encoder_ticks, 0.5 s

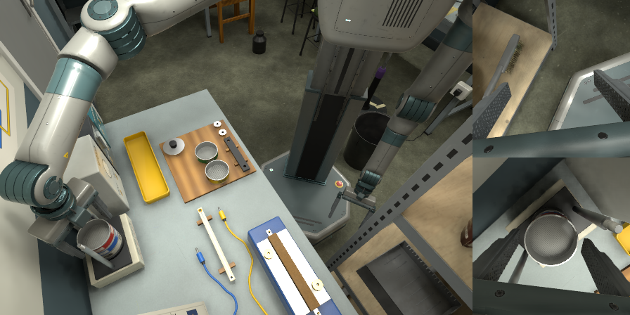R joints 77 49 -94 52 -92 74 -79, 697 -570 1015, 0 -6 -100, -99 11 0, 95. L joints -9 1 -12 31 -4 7 3, 239 188 459, 46 -12 -88, -22 -97 1, 128. Torso joints 926. Base. Camera 827 -157 1667, -55 -16 -82, -26 97 -2
2925,2600,975,2639,1001,2889,1148,95,1940,2063,1911,2395,2006,2133,2081,128,926,0,0,2048

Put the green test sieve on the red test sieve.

3035,2660,967,2757,1003,2991,1198,95,1940,2064,1908,2397,2017,2132,2073,128,926,0,0,2048
